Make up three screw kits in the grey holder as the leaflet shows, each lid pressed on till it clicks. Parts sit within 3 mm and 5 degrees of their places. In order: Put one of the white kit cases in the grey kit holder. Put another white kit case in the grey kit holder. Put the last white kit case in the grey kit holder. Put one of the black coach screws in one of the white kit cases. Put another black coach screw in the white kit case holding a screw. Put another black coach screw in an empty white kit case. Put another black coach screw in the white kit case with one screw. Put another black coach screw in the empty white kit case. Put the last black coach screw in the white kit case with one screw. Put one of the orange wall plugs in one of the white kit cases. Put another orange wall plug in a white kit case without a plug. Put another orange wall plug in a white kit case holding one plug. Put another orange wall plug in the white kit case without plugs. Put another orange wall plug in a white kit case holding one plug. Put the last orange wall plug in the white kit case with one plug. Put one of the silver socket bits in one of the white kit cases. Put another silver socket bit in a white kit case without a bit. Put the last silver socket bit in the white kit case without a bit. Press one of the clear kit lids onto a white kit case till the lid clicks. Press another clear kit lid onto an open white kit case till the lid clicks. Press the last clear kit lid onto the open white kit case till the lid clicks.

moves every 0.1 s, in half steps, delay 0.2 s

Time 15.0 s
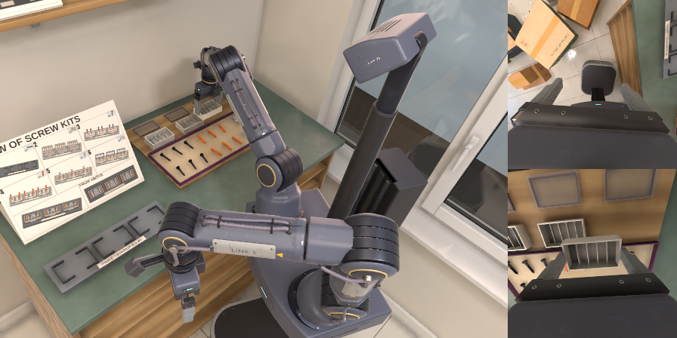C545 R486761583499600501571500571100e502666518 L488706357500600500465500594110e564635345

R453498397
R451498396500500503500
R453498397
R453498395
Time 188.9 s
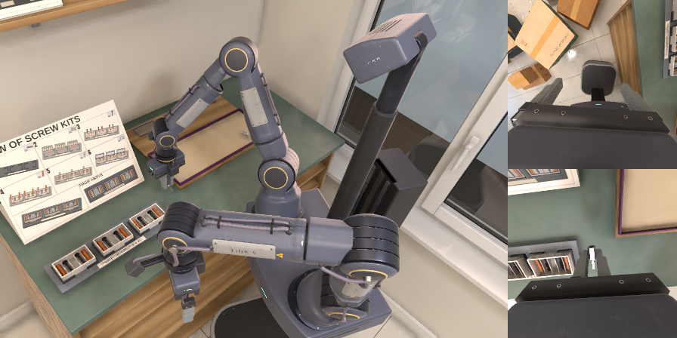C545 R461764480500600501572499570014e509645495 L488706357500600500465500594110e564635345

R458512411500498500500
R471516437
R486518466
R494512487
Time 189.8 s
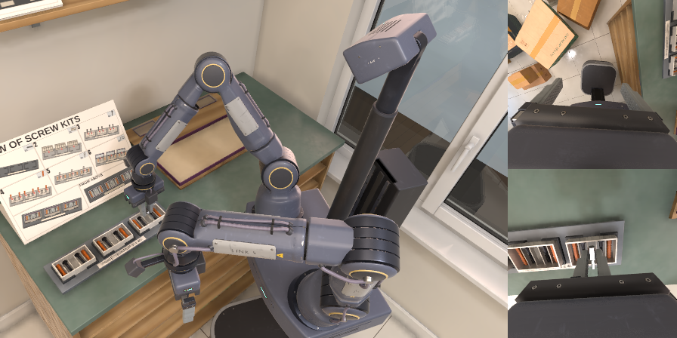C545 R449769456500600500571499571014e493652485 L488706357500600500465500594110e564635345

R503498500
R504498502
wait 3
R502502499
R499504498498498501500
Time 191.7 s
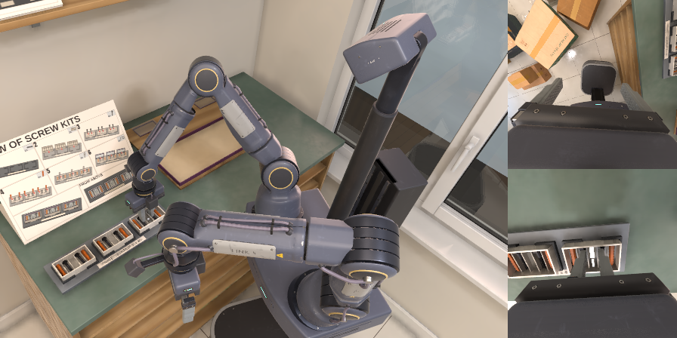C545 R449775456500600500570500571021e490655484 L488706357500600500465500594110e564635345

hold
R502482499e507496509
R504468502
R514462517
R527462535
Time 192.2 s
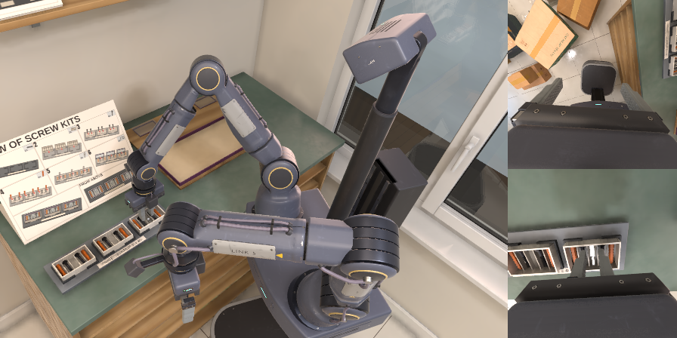C545 R449773456500600500570500571021e490654484 L488706357500600500465500594110e564635345

R544470559
R557480580
R566488591
R567494592
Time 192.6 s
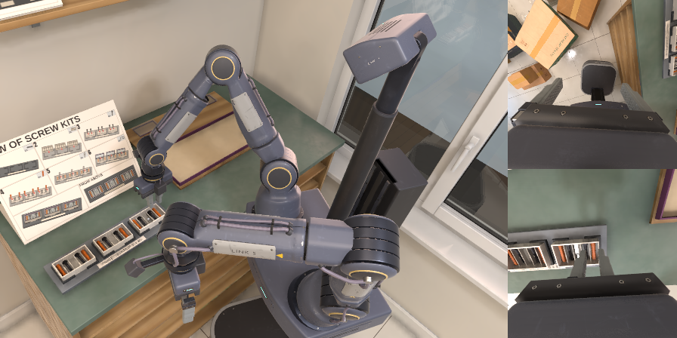C545 R456766466499600500570500571021e499649489 L488706357500600500465500594110e564635345

R567498592
R568498594
R569498591
R566498591
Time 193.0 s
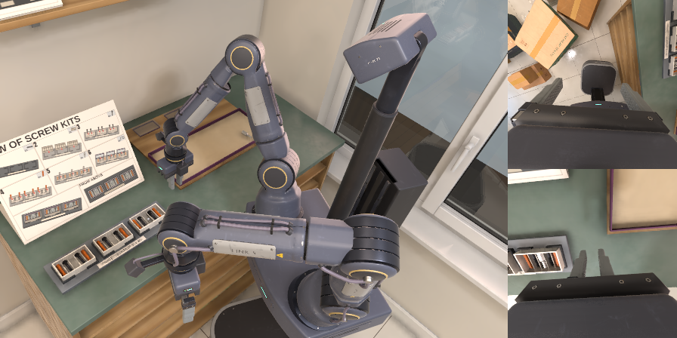C545 R470765487499600500570501572021e513643496 L488706357500600500465500594110e564635345

R567498592
R568498594
R566498591
R567498592502500499500
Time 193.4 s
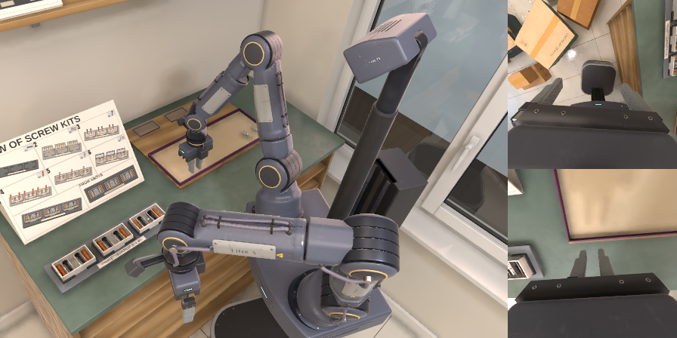C545 R486765509499600500570501571021e525640498 L488706357500600500465500594110e564635345

R569498591
R568498594
R566498591500500500500
R568500594
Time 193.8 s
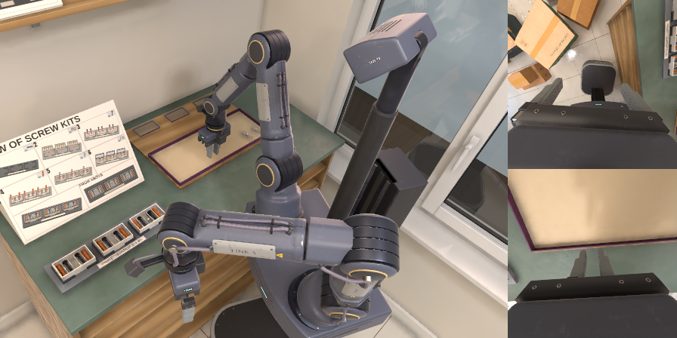C545 R498765527500600500570500571021e528639499 L488706357500600500465500594110e564635345

R568500589
R569498591e508520537
R567498592e512522541
R568500594
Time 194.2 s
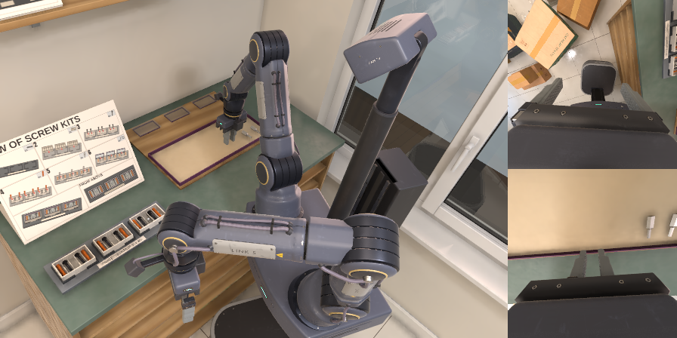C545 R512765547500600500570501571021e529642504 L488706357500600500465500594110e564635345

R567502592
R568504589
R564510585
R558516577
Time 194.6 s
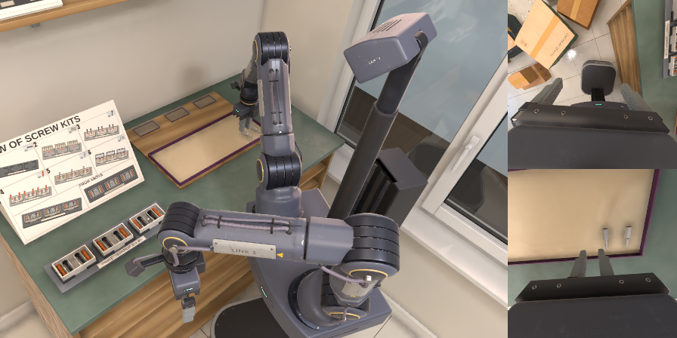C545 R528766570500600500570501571021e532650517 L488706357500600500465500594110e564635345

R541520552502502499500
R523522530
R511514511
R504504502
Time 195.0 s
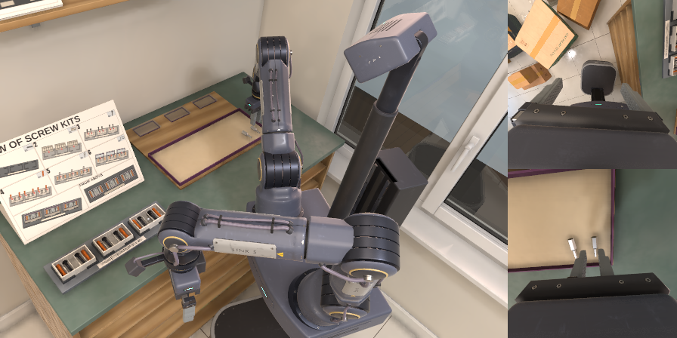C545 R537770582500600500571500571021e534656524 L488706357500600500465500594110e564635345

hold
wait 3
R499498498
hold
R500498497
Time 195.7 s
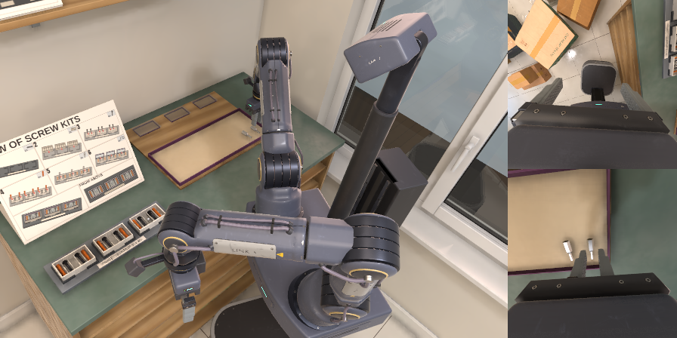C545 R537771583500600500571500571021e535658526 L488706357500600500465500594110e564635345

hold
hold
R500508500
R498520501
R497528500498498501500
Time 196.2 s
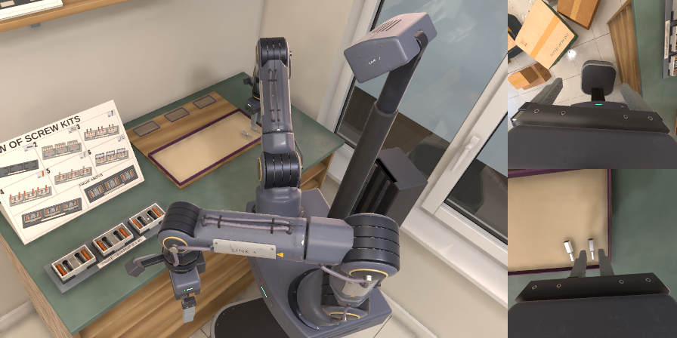C545 R537771583500600500571500571021e534658526 L488706357500600500465500594110e564635345

R499528498
R502524499
R503520498
R502510499
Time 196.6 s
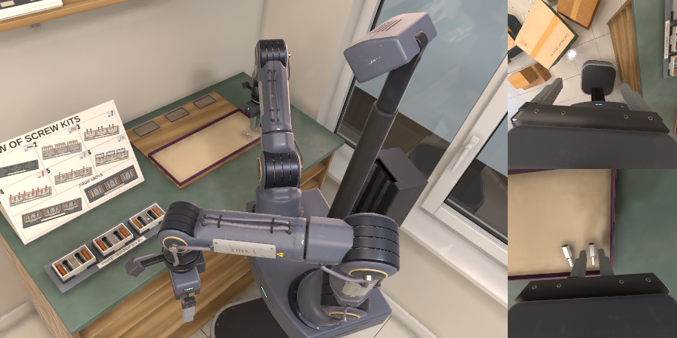C545 R536776583500600499570500571021e534661529 L488706357500600500465500594110e564635345

hold
hold
R502498499500500500497
hold
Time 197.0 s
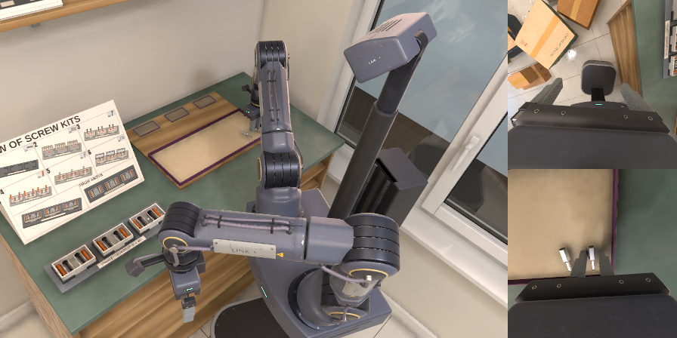C545 R536779583500600499570500571021e534663530 L488706357500600500465500594110e564635345

hold
hold
R502500499500500500497
hold
R502498499500500500497
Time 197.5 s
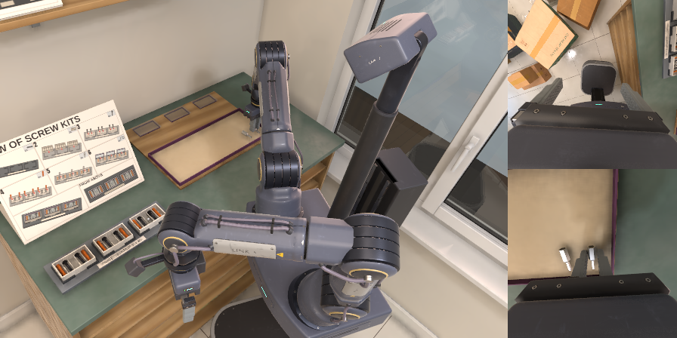C545 R536779583500600499570500571015e534663530 L488706357500600500465500594110e564635345

hold
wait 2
R502482499
R499464496
R492446486
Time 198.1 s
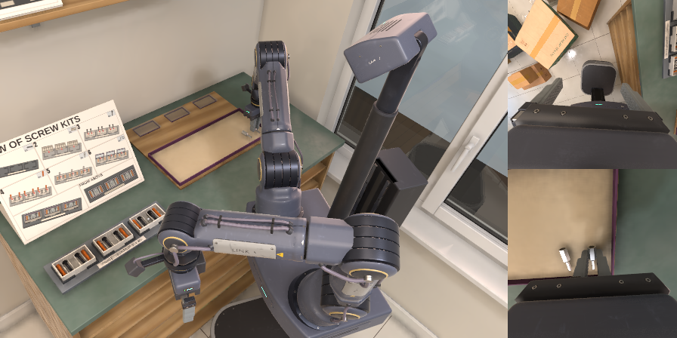C545 R536779583500600499570500571014e534663530 L488706357500600500465500594110e564635345

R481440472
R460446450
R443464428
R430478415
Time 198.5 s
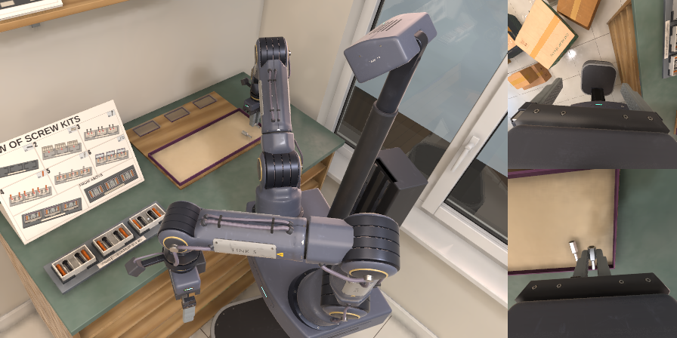C545 R534769580500600500570500571014e533656524 L488706357500600500465500594110e564635345

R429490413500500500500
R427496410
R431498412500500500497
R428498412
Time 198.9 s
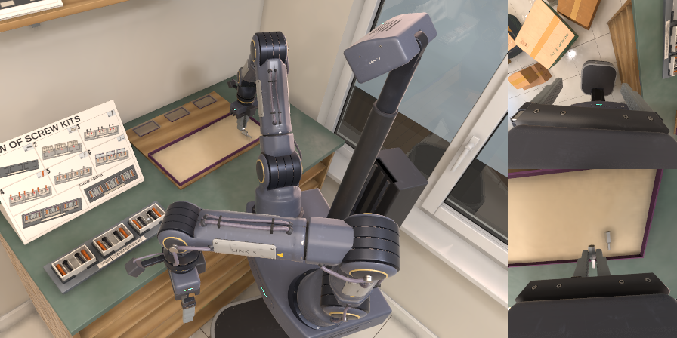C545 R520764563500600500570500571012e530647512 L488706357500600500465500594110e564635345

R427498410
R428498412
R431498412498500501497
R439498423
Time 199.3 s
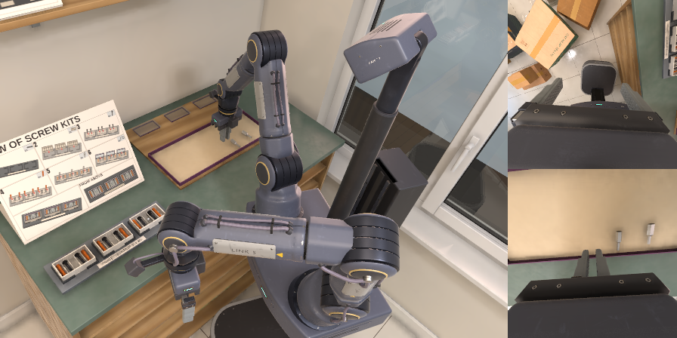C545 R504764544500600500570500571010e527642504 L488706357500600500465500594110e564635345

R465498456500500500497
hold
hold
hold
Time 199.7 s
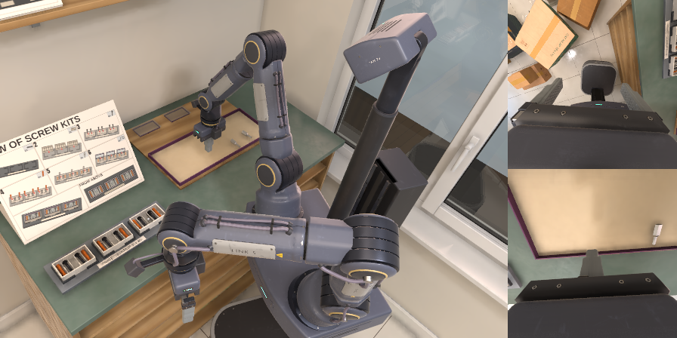C545 R492764529501600500570499571000e526641501 L488706357500600500465500594110e564635345

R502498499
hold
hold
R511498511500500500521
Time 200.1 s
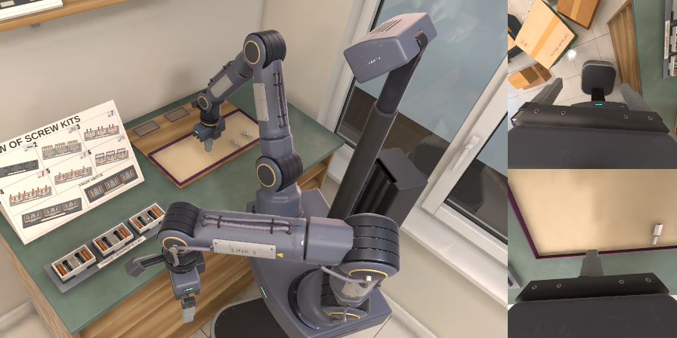C545 R492764529501600500570500571000e526641501 L488706357500600500465500594110e564635345

R525500526
R543502548
R558502567
R568504577
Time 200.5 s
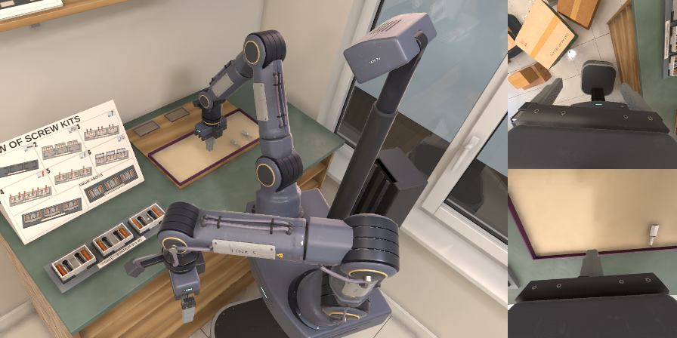C545 R494764531501600500570500571000e526641501 L488706357500600500465500594110e564635345

R570508580
R570514580
R561520571501500502500
R543522548
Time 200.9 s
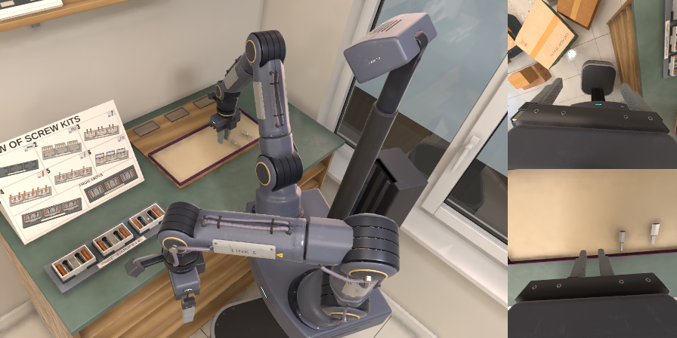C545 R507766547501600500570500571021e527643506 L488706357500600500465500594110e564635345

R525522526
R510512510
R504504502
hold
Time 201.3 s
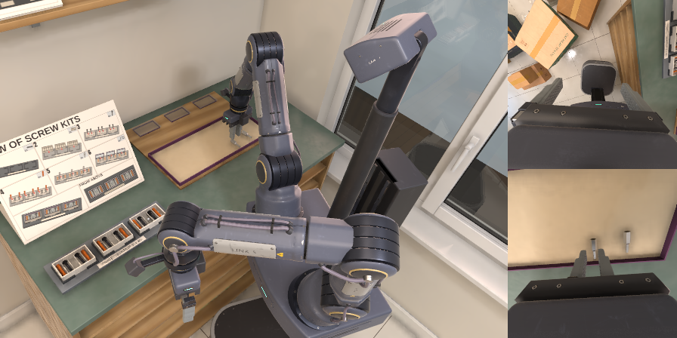C545 R516770559500600500570500571021e527649514 L488706357500600500465500594110e564635345

hold
hold
hold
R503498498
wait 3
R500508497
R500518497
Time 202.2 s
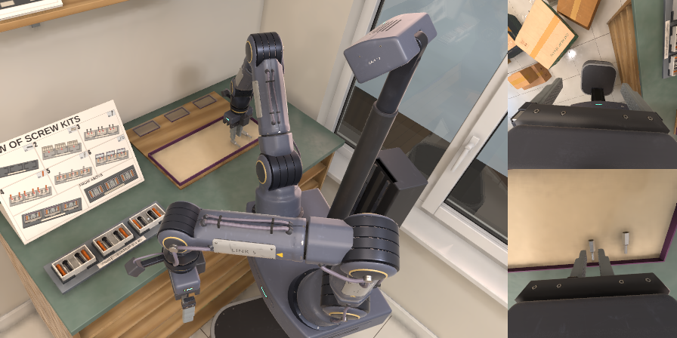C545 R517771559500600500570500571021e527649514 L488706357500600500465500594110e564635345

R500526497
R502528499500498500500
R502524499
R502520499500500500500
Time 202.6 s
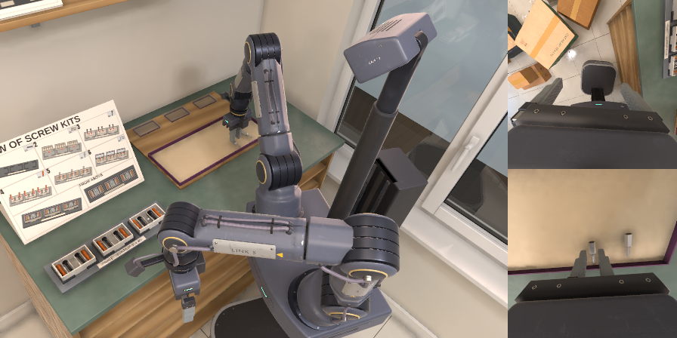C545 R516775559500600500570500571021e526651516 L488706357500600500465500594110e564635345

R503510498
hold
hold
R503498500500500500497
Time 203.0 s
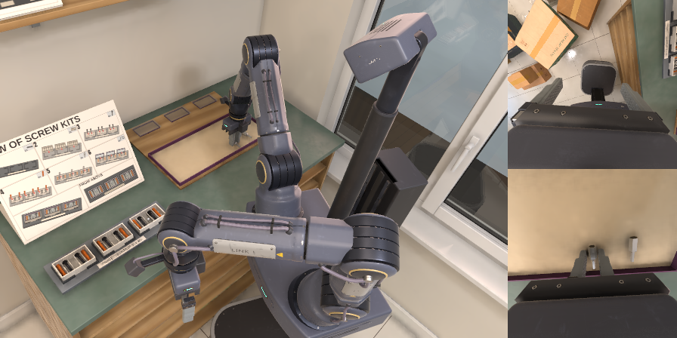C545 R516779559500600500570500572021e525654519 L488706357500600500465500594110e564635345

hold
hold
hold
R502498499500500500497
hold
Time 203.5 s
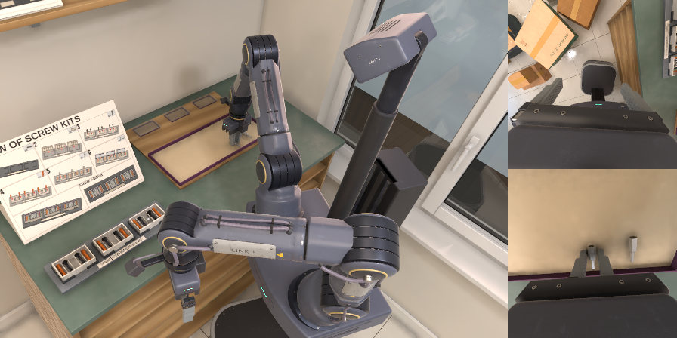C545 R517779559500600500570500572018e525654519 L488706357500600500465500594110e564635345

R502498499500500500497
hold
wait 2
R502484499
R500466497
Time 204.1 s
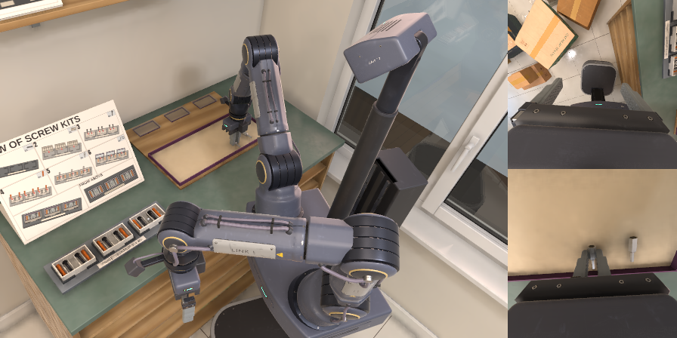C545 R517779559501600500570500571014e525654519 L488706357500600500465500594110e564635345

R493448488
R483442475
R465448452
R447462432
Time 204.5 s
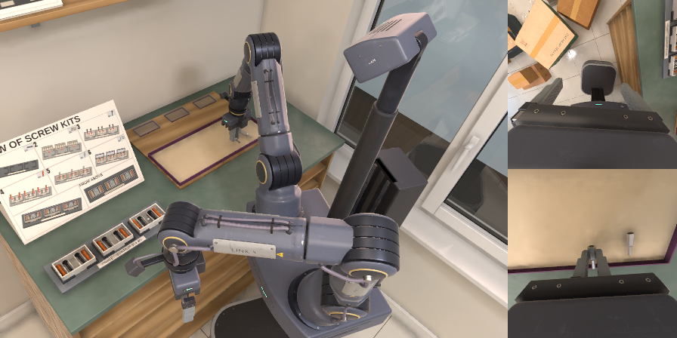C545 R515771557500600500570500572014e526650515 L488706357500600500465500594110e564635345

R434478419
R430488415
R431494412
R432498413
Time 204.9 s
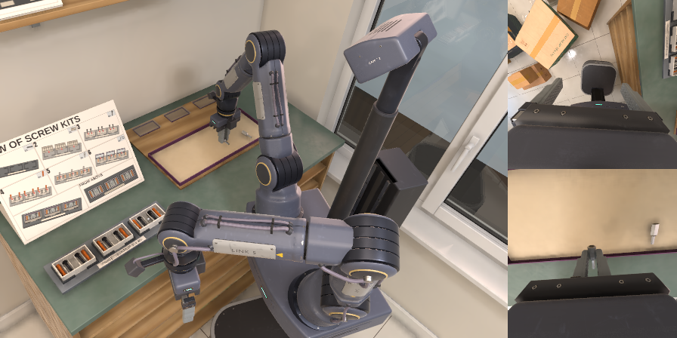C545 R503765543501600500570500571014e526643505 L488706357500600500465500594110e564635345

R430500415
R430498415
R431498412
R431498412e476506496
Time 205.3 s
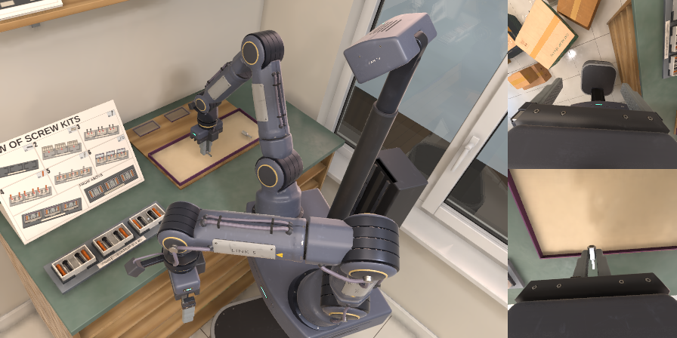C545 R488764524501600500570500572014e524641500 L488706357500600500465500594110e564635345

R432498413
R430498415
R432498413
R432498416501502502500
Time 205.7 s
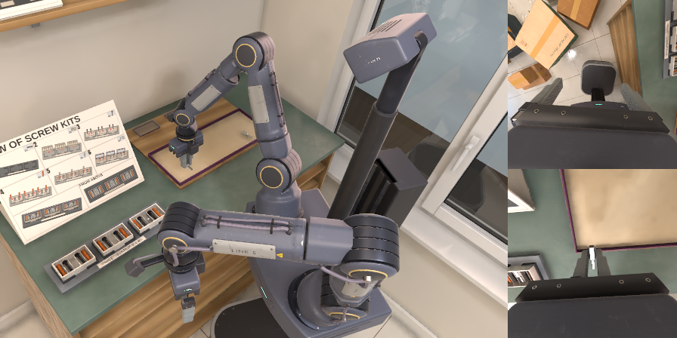C545 R473764505501600500570500572014e519642498 L488706357500600500465500594110e564635345

R429498413
R430500418
R429498416
R429498419
